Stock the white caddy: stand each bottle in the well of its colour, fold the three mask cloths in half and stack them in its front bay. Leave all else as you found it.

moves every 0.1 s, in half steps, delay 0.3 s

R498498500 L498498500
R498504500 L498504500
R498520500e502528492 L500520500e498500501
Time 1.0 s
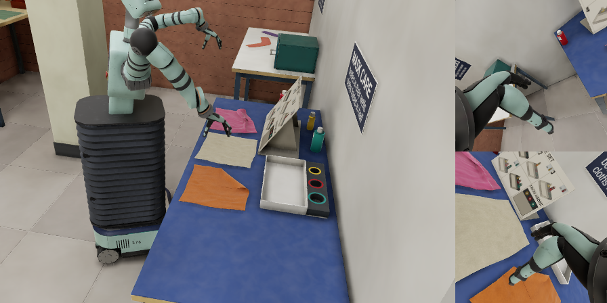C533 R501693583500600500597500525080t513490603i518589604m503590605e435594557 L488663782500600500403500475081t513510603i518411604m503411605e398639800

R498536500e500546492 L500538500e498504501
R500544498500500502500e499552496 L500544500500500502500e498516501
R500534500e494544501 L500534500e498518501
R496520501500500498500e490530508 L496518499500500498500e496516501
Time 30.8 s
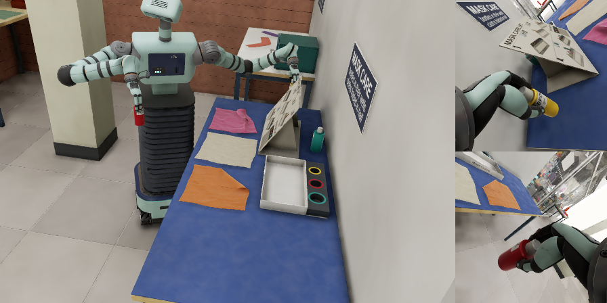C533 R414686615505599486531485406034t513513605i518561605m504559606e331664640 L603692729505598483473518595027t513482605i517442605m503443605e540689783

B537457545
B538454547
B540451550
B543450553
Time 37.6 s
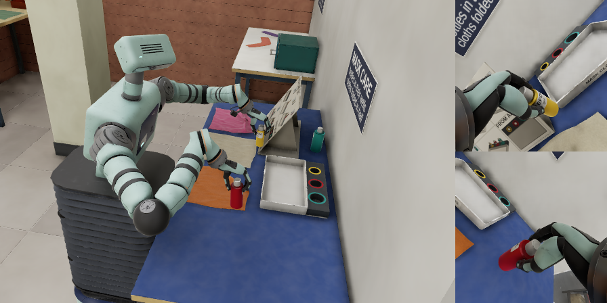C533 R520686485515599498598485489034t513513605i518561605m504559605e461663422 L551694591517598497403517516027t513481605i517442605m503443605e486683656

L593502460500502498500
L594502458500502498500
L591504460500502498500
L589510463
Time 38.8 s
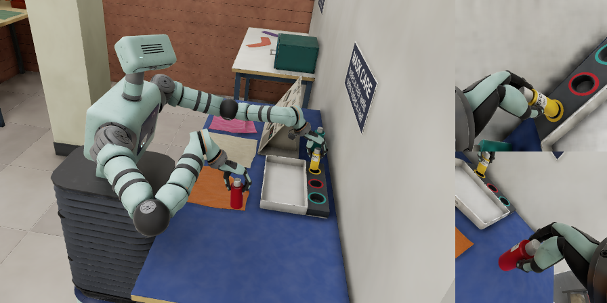C533 R520686485515599498598485489034t513513605i518561605m504559605e461663422 L606703567517598496404517520027t512481605i517442605m503443605e512676610

hold
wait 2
L495496505
hold
hold
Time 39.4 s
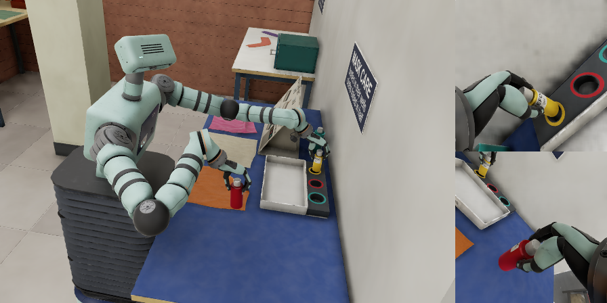C533 R520686485515599498598485489034t513513605i518561605m504559605e461663422 L608705566518598496404518519027t512481605i517442605m503443605e513676608

hold
hold
L495498503
L495500505
L495504505
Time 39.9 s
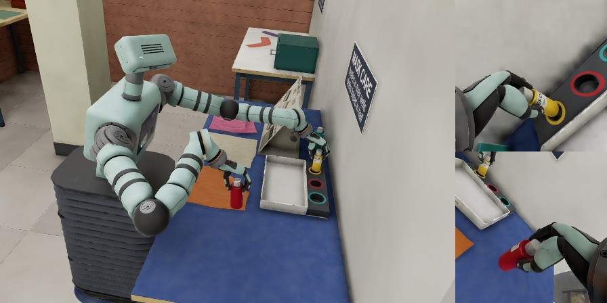C533 R520686485515599498598485489034t513513605i518561605m504559605e461663422 L608705567518598496404518519027t512481605i517442605m503443605e513676609

L495508503
L496512501
L498514501
L498516501
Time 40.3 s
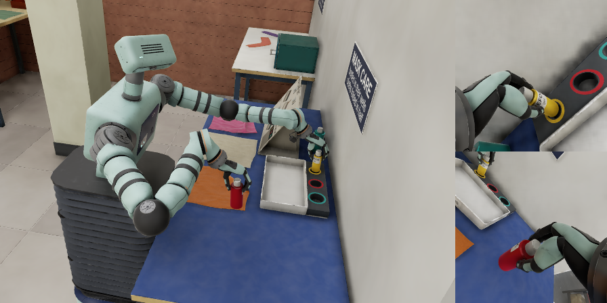C533 R520686485515599498598485489034t513513605i518561605m504559605e461663422 L607706568518598496404518519027t512481605i517442605m503443605e512677610

L496516501
L496514501
L498512501
L498508501
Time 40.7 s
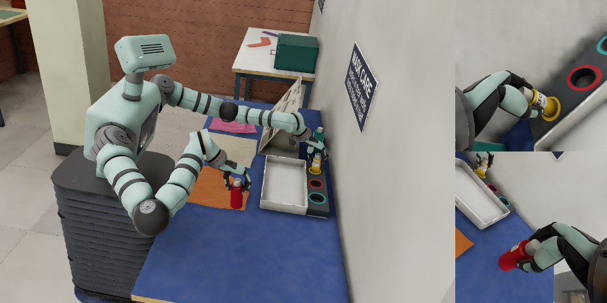C533 R520686485515599498598485489034t513513605i518561605m504559605e461663422 L607710568518598496404518519027t512481605i517442605m503443605e512678609

L496502501
hold
hold
hold
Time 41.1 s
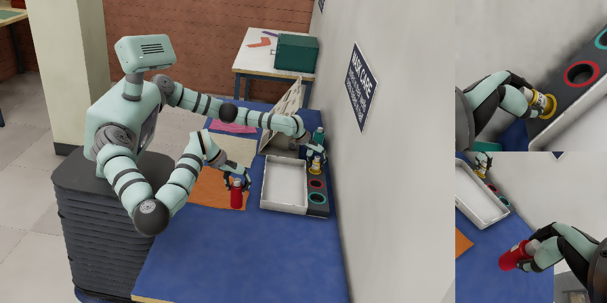C533 R520686485515599498598485489034t513513605i518561605m504559605e461663422 L607713568518598496404518519027t512481605i517442605m503443605e511680609

Re505518505
Re509544512
Re512562519
Re511564525
hold
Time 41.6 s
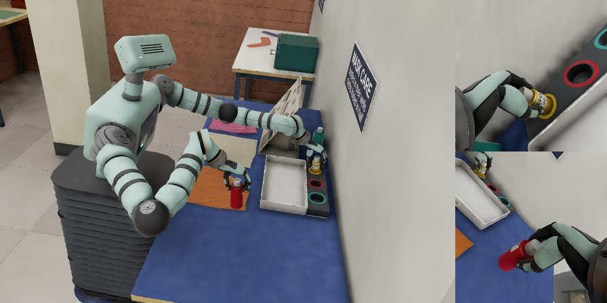C533 R520686485515599498598485489034t513513605i518561605m504559605e461665422 L607713568518598496404518519027t512481605i517442605m503443605e511680609

hold
hold
hold
hold
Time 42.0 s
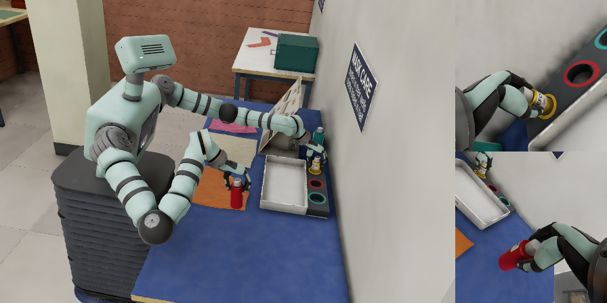C533 R520686485515599499598485489034t513513605i518561605m504559605e463675425 L607713568518598496404518519027t512481605i517442605m503443605e512680609

Lt501490498i500507499m500503499
Lt500499500i500501500m500501500
Lt500501500i500499500m500499500
Lt500502500i500499500m500498500
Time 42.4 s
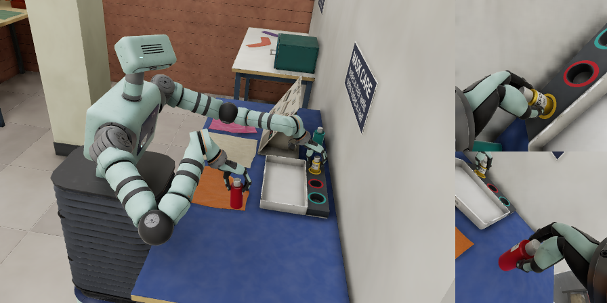C533 R520686485515599498598485489034t513513605i518561605m504559605e463675425 L607713568518598496404518519027t512481605i517442605m503443605e511680609

Rt503521496 Li500498500m500497500
Lt500502500i500497500m500497500
Lt500507500i500491500m500491500
Lt500508500i500489500m500490500
Li500493500
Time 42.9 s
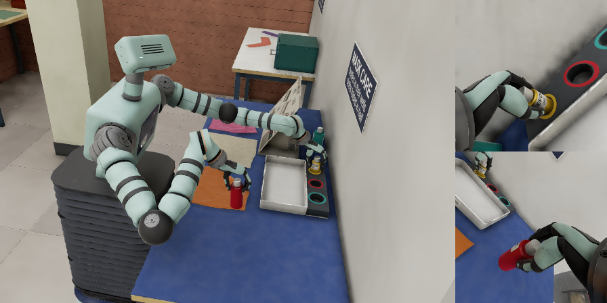C533 R520686485515599498598485489034t513513605i518561605m504559605e463675425 L607713568518598496404518519032t512484605i517439605m503440606e511680609

Rt500521495
hold
hold
R495496495 L498492501
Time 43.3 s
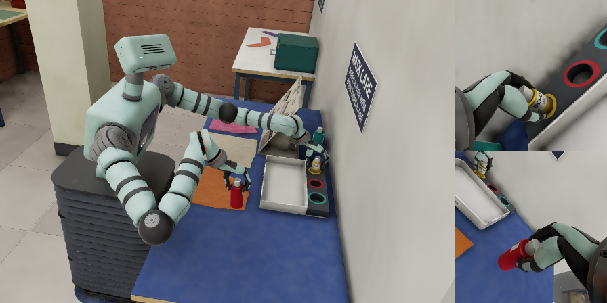C533 R520686485515599498598485489034t515513605i518561605m504559605e463675425 L607713568518598496404518519048t512491605i518429606m503431606e511680609

R491496486500502500500e487510495 L498482501
R485496466500504500500 L496466501
R478498444500506500500 L494450501
R472500426500508500500 L490440500
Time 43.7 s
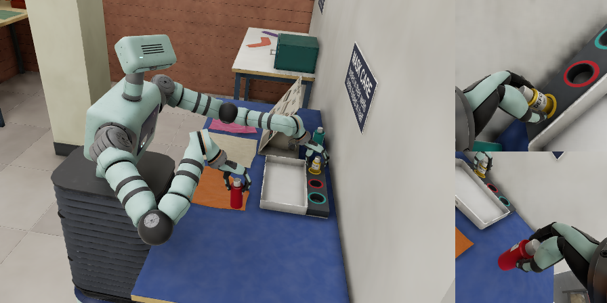C533 R520686485515599498598485489034t514513605i518561605m504559605e462675425 L607713568518598496404518519050t512492605i518429606m503429606e512680609

R467498410500508500500e411506461 L479434501
R465498402498510500500e401508465 L464440504500500502500
R465500402498510500500e401506475 L447454508499498504500
R465500404498510500500e409512487 L430468510501498504500
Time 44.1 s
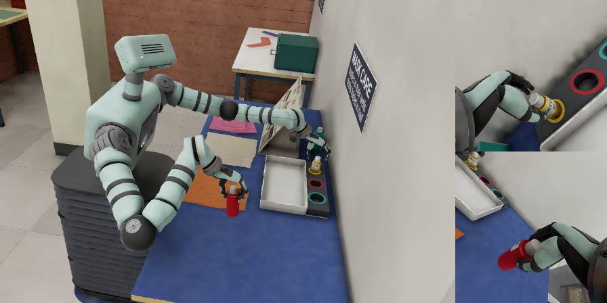C533 R516686473515599498598485485034t514513605i518561605m504559605e451675418 L607704568518598496404518519050t512492605i518429606m503429606e512677610

R463500401498512501500e415524495 L420478510501498504500
R465500402500512502500e427532504 L415482511501498506500
R465500402500510500500t499520496e438536510 L413482511501498506500
R463500401498510500500e445536514 L413484511501498506500
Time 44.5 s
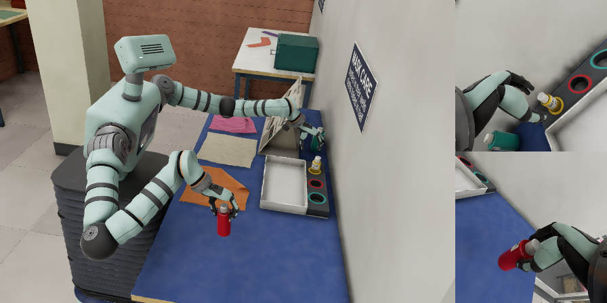C533 R508687451515599497596485478034t514513605i518561605m504559605e428677412 L596694569516599497403517519050t512492605i518429606m503429606e510678618

R460500405498512501500e456532514 L415484511501498506500
R452498413498510501500 L424484511501498506500
R441498427500508500500 L434490509
R426496440500508500500 L445492508501500504500
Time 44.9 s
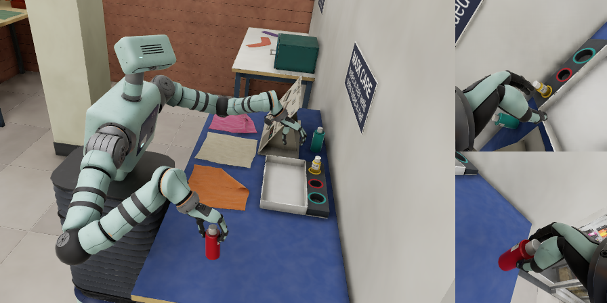C533 R501687429515599496594485471034t513513605i518561605m504559605e412685414 L577690571514599498402514517050t512492605i518429606m503429606e506682628

R413496451500508502500e440526527 L455496508
R405496460500506502500e441528532 L463498508
R402496463500506502500 L468498507
R401496465t502521496m500493498 L468498507
